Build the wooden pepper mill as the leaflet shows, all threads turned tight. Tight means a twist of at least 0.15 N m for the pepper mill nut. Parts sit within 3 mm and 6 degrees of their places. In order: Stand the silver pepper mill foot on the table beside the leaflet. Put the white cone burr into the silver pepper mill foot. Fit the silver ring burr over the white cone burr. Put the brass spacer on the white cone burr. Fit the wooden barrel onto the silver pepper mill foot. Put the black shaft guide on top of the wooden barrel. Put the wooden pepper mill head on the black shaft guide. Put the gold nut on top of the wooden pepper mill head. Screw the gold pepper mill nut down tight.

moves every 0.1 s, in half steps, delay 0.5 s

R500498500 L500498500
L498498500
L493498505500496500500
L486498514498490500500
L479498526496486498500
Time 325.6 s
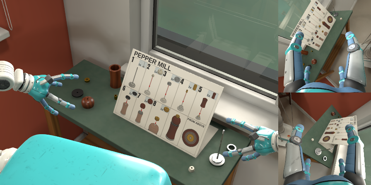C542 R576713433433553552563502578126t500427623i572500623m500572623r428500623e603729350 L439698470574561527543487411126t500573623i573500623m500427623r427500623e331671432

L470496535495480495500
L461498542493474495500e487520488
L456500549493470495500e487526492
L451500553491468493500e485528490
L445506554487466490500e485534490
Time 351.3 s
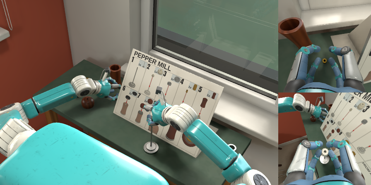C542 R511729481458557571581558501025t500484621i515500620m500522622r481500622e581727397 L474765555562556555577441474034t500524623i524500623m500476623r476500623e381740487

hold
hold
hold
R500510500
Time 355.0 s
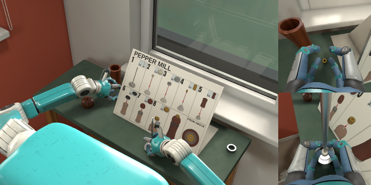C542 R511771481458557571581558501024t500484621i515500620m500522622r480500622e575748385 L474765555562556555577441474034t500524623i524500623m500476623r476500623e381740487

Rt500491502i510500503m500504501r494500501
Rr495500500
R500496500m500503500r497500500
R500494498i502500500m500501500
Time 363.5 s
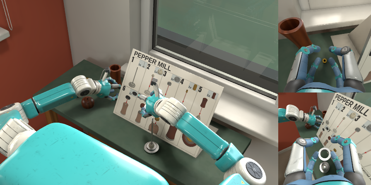C542 R508724489467553578580559494048t500470623i530500623m500531623r469500623e577722404 L474765555562556555577441474034t500524623i524500623m500476623r476500623e381740487

R506500485m500486496
R511502477
R514504471
R511514473r515500496
R508528481m500486495
R503546488m500485495
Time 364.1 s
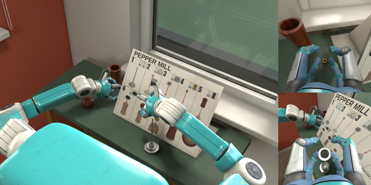C542 R508725488467553578580560494047t500470623i530500623m500531623r469500623e578722403 L474765555562556555577441474034t500524623i524500623m500476623r476500623e381740487

R501564494r515500495
R498574498
R498576498
R500578498r516500495
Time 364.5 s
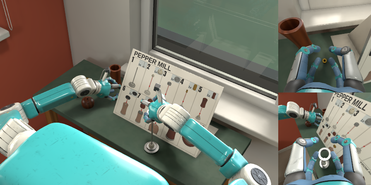C542 R510728483467553578580560494047t500470623i530500623m500531623r469500623e581726398 L474765555562556555577441474034t500524623i524500623m500476623r476500623e381740487

R500578498m500485495
R500572500
R498562500
R498548498r516500494
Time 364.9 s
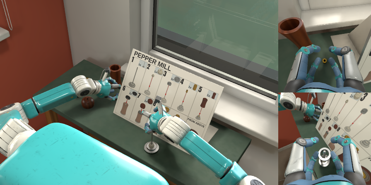C542 R511742482467553578580560494047t500470623i530500623m500531623r469500623e580735393 L474765555562556555577441474034t500524623i524500623m500476623r476500623e381740487

R498532498m500484495
R498518498r517500494
hold
hold
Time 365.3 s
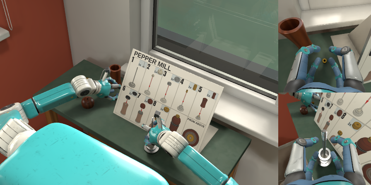C542 R511759482467553578580560494047t500470623i530500623m500531623r469500623e577744388 L474765555562556555577441474034t500524623i524500623m500476623r476500623e381740487

hold
R500500500
R500504500
R500506498m500483494
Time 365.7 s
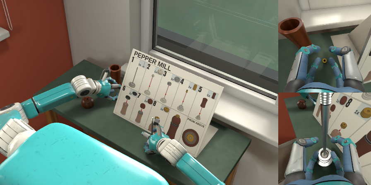C542 R510766482467553578580560494047t500470623i530500623m500531623r469500623e576747386 L474765555562556555577441474034t500524623i524500623m500476623r476500623e381740487

R498506498r517500494
R498506498
R498506498
R500498500r517500494
R500496500m500483494
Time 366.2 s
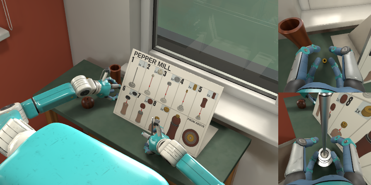C542 R511767482467553578580560494047t500470623i530500623m500531623r469500623e575747386 L474765555562556555577441474034t500524623i524500623m500476623r476500623e381740487

hold
Rm500482494
hold
hold
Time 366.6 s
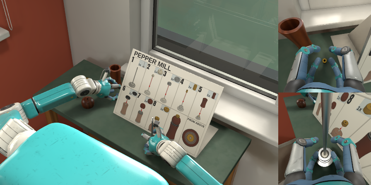C542 R510768482467552579580560494047t500470623i530500623m500531623r470500623e575748386 L474765555562556555577441474034t500524623i524500623m500476623r476500623e381740487

R500498498t500496500i503500500m500485495r514500495
R500496498t500490500i510500500m500492497r507500497
Rm500494497r505500497
Rm500495497r504500498
Rm500497498r503500498
Rm500498499r502500499
Rm500499499r500500499
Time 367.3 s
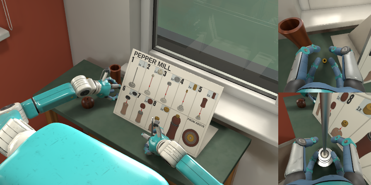C542 R510768482467553578580560494052t500466623i533500623m500531623r469500623e575747386 L474765555562556555577441474034t500524623i524500623m500476623r476500623e381740487

Rm500500499r499500500
Rm500501500r498500500
Rm500502501r497500501
Rm500503501r497500501
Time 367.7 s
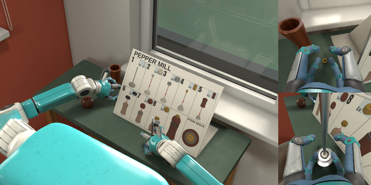C542 R511768482467553578580560494059t500460623i540500623m500533622r468500622e575747386 L474765555562556555577441474034t500524623i524500623m500476623r476500623e381740487

Rm500504501r496500501
Rm500504501r496500501
R500496498
R501486494m500502500 L500506500
R503472488 L500516500
R509460473m500501500 L500520498
R515452458 L498516498
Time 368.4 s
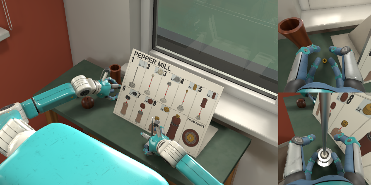C542 R511768482467553578580560494064t500460623i540500623m500537623r462500623e575747386 L474765555562556555577441474034t500524623i524500623m500476623r476500623e381740487

R529448443498502500500 L498508498
R540448434496506500500
R556452438494510499500
R571460448492514499500
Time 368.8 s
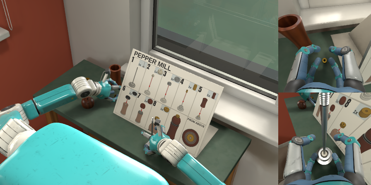C542 R512763479467553578580560494065t500460623i540500623m500539623r461500623e578746385 L475768555562556555577441474034t500524623i524500623m500476623r476500623e381742486

R581468461490518497500e544456453
R588472474490520497500e542452457
R591472481492522497500
R591472481492522499500
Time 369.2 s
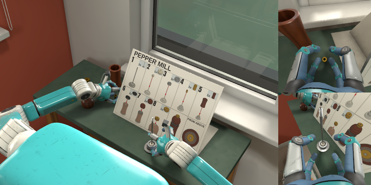C542 R521752466470555578580559489066t500460623i540500623m500539623r461500623e587741376 L474770555562556555577441474034t500524623i524500623m500476623r476500623e381742485

R589474483494520499500
R587476484496518500500
R574480485498514500500
R560482487498510500500
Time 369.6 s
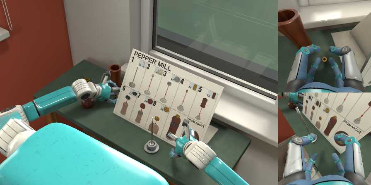C542 R540746460483561578578556473066t500460623i540500623m500539623r461500623e596731366 L474770555562556555577441474034t500524623i524500623m500476623r476500623e381742485

R543488491498508498500
R527492495498508498500
R512494497500504500500
hold
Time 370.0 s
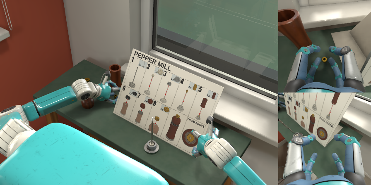C542 R559742457494563577574555461066t500460623i540500623m500539623r461500623e600723356 L474770555562556555577441474034t500524623i524500623m500476623r476500623e381742485

hold
hold
hold
hold
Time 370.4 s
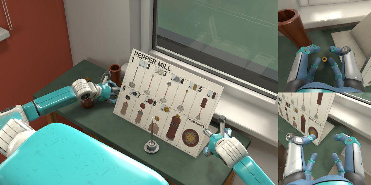C542 R566740456498564577572554457066t500460623i540500623m500539623r461500623e601721352 L474770555562556555577441474034t500524623i524500623m500476623r476500623e381742485

L500500500
L500504500
L500508498
L498508498
L498508498
L500508498
L500508500
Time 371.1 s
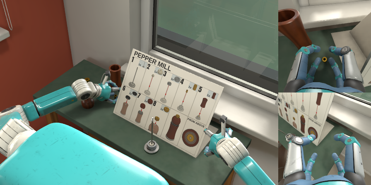C542 R566740456498564577572554457066t500460623i540500623m500539623r461500623e601721352 L474770555562556555577441474034t500524623i524500623m500476623r476500623e382742485

L498508500
L500498498
L498496498
hold
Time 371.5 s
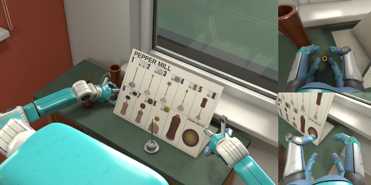C542 R566740456498564577572554457066t500460623i540500623m500539623r461500623e601721352 L474773555562556555577441474034t500524623i524500623m500476623r476500623e382744485

hold
hold
L500498500
hold
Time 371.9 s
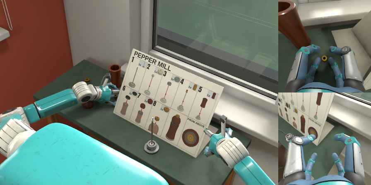C542 R566740456498564577572554457066t500460623i540500623m500539623r461500623e601721352 L475773555562556555577441474034t500524623i524500623m500477623r477500623e382744485

L498496500
L498494498
L500492498
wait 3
L498498500
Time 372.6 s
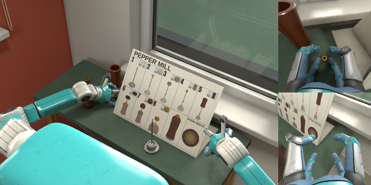C542 R566740456498564577572554457066t500460623i540500623m500539623r461500623e601721352 L474773555562556555577441474034t500524623i524500623m500476623r476500623e382744485

L496498500t500496500i496500500m500504500r504500500
Li495500500m500505500r505500500
L498496498t500495500i495500500m500505500r505500500
Lt500495500i495500500m500505500r505500500
Lt500495500i495500500m500505500r505500500
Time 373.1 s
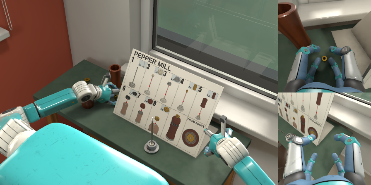C542 R566740456498564577572554457066t500460623i540500623m500539623r461500623e601721352 L475773555562556555577441474034t500524623i524500623m500476623r476500623e382743485

Lt500497499i495500498m500505498r505500498
Lt500497498i494500497m500507497r507500497
hold
Lt500499499
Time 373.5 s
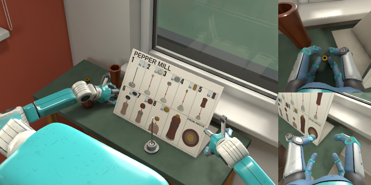C542 R566740456498564577572554457066t500460623i540500623m500539623r461500623e601721352 L474773555562556555577441474024t500518623i519500623m500481623r481500623e382743485

hold
hold
L496480500500502500500
L492460501500506500500
